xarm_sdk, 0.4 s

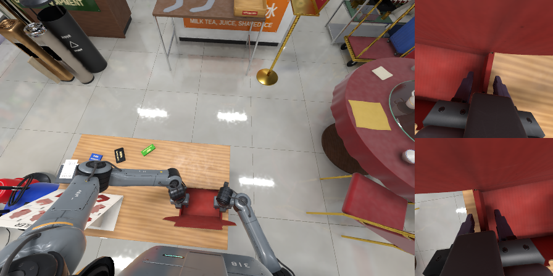R 149 -80 850, -29 -1 -96, -3 100 0, 47. L 140 147 851, -33 -1 -94, -3 100 0, 47. Base. Head 6 69. Camera 216 6 1769, 36 4 -93, 10 -100 0
right.set_servo_cartesian([149.4, -80.5, 850.4, -179.8, -16.9, -178.3])
right.set_gripper_position(428)
left.set_servo_cartesian([139.9, 147.0, 850.8, -179.8, -19.5, -178.1])
left.set_gripper_position(424)
base.move(0.0, 0.0, 0.0)
head.move(5.7, 68.8)

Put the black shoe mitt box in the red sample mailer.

right.set_servo_cartesian([159.0, -83.2, 893.4, -180.8, -2.7, -178.1])
right.set_gripper_position(383)
left.set_servo_cartesian([147.0, 154.1, 902.0, -179.9, -11.8, -178.0])
left.set_gripper_position(786)
base.move(-0.1, 0.0, 0.0)
